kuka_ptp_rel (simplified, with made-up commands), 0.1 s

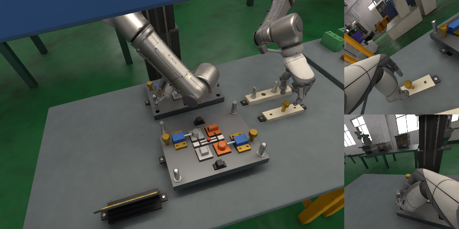R joints 81 9 -127 52 -55 98 63, 485 -130 97, -1 -71 -71, -100 0 1, 3, tips 16 36 134, 17 61 135, 7 49 67, -11 47 60. L joints 25 50 -46 102 20 -64 63, 646 326 89, 0 0 -100, -99 -14 0, 28, tips 14 -20 134, 17 -82 136, 7 -47 80, -10 -43 71. Torso joints 870. Base. Camera 1077 -161 643, -67 9 -74, 26 96 -11

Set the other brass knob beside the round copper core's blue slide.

R: PTP_REL {A1 -0.26, A2 -0.29, A3 -0.19, A4 -0.70, A5 0.04, A6 0.47, A7 -0.33}
R: GRIP(0.0)
L: GRIP(28.8)
